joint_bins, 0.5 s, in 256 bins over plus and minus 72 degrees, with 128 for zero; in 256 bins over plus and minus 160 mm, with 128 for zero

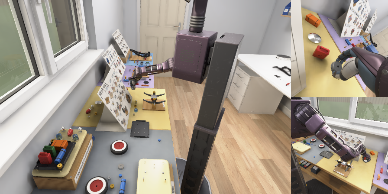R joints 37 30 -55 70 10 -65 77, 564 -235 57, 0 0 -100, 82 -57 0, 29, tips 13 19 104, 20 60 105, 6 60 105, -9 36 47, -18 35 43. Torso joints 765. Base. Camera -186 845 734, 43 -75 -50, -86 -52 3

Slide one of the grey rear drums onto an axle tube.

108 165 147 162 183 150 118 44 128 128 128 128 128 128 128 128 128 128 128 128 128 128 128 128 128 128 128
